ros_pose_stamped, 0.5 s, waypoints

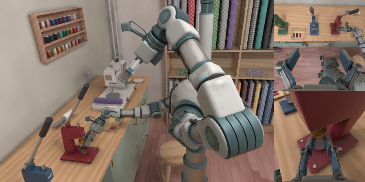R 635 59 84, 33 78 -54, 92 -40 -2, 31. L 203 308 644, 68 3 -73, 7 -100 2, 96. Base. Camera -69 895 881, 35 -84 -42, -93 -35 -7
right_pose: {position: {x: 0.6350, y: 0.0586, z: 0.0838}, orientation: {x: -0.736, y: -0.478, z: -0.397, w: 0.269}}
right_gripper: {position: 0.0306}
left_pose: {position: {x: 0.2035, y: 0.3077, z: 0.6437}, orientation: {x: -0.930, y: -0.037, z: -0.366, w: 0.004}}
left_gripper: {position: 0.0960}
base: {forward: 0.0000, left: 0.0000, turn_left: 0.000}

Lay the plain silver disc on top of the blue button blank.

right_pose: {position: {x: 0.6405, y: 0.0725, z: 0.0743}, orientation: {x: -0.737, y: -0.478, z: -0.396, w: 0.268}}
right_gripper: {position: 0.0458}
left_pose: {position: {x: 0.2033, y: 0.3078, z: 0.6436}, orientation: {x: -0.930, y: -0.037, z: -0.366, w: 0.004}}
base: {forward: -0.0001, left: 0.0001, turn_left: 0.000}
